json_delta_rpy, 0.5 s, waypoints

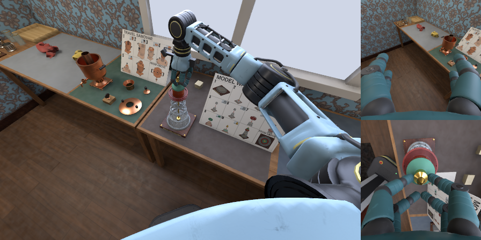R 593 -183 315, 2 -1 -100, 68 -73 2, 22, tips 18 -19 131, 19 19 131, -19 7 127, -19 -9 127. L 470 501 509, 91 16 -38, 17 -98 0, 112, tips 19 66 131, 19 -66 131, -19 -66 131, -19 66 131. Base. Head -18 54. Camera 123 -21 723, 56 -18 -81, -31 -95 0

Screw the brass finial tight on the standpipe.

{"right": {"position": {"x": 10.6, "y": -5.9, "z": -0.2}, "rotation": {"roll": 0.4, "pitch": 0.0, "yaw": 36.4}, "grip": 0.17, "thumb": {"thumb_x": 0.0, "thumb_y": 2.4, "thumb_z": 0.1}, "index": {"index_x": 0.0, "index_y": -2.4, "index_z": 0.0}, "middle": {"middle_x": 0.0, "middle_y": 7.4, "middle_z": 4.1}, "ring": {"ring_x": 0.0, "ring_y": -5.8, "ring_z": 3.8}}, "left": {"position": {"x": -0.4, "y": 0.1, "z": 0.1}, "rotation": {"roll": 0.1, "pitch": 0.0, "yaw": 0.0}, "index": {"index_x": 0.0, "index_y": -0.2, "index_z": -0.1}, "middle": {"middle_x": 0.0, "middle_y": -0.1, "middle_z": -0.1}, "ring": {"ring_x": 0.0, "ring_y": 0.1, "ring_z": 0.0}}, "base": {"forward": -0.2, "left": 0.2, "turn_left": 0.0}, "head": {"pan": 0.0, "tilt": -0.1}}
